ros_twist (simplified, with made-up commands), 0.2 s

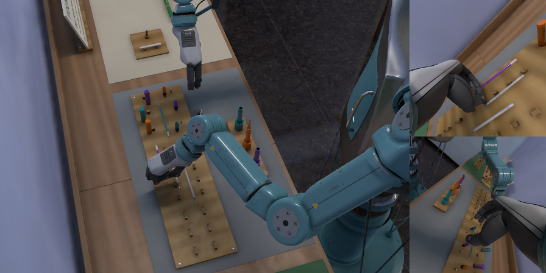R 545 -28 146, 0 0 -100, -37 93 0, 45, tips 15 17 124, 21 77 125, 4 77 125. L 547 224 23, 0 0 -100, -84 -55 0, 0, tips 18 -38 106, 19 -53 108, 7 -44 65. Base. Camera 285 791 1097, 15 -55 -82, -96 -27 0

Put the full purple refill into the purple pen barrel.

right_twist: {linear: {x: 0.000, y: 0.000, z: 0.000}, angular: {x: 0.00, y: 0.00, z: 0.00}}
right_gripper: {position: 0.045}
right_thumb: {thumb_x: 0.000, thumb_y: 0.000, thumb_z: 0.000}
right_index: {index_x: 0.000, index_y: 0.000, index_z: 0.000}
right_middle: {middle_x: 0.000, middle_y: 0.000, middle_z: 0.000}
left_twist: {linear: {x: 0.000, y: -0.002, z: 0.160}, angular: {x: 0.01, y: -0.05, z: -0.04}}
left_gripper: {position: 0.000}
left_thumb: {thumb_x: 0.000, thumb_y: 0.000, thumb_z: 0.000}
left_index: {index_x: 0.000, index_y: 0.000, index_z: 0.000}
left_middle: {middle_x: 0.000, middle_y: 0.000, middle_z: 0.000}
cmd_vel: {linear: {x: 0.000, y: 0.000}, angular: {z: 0.00}}
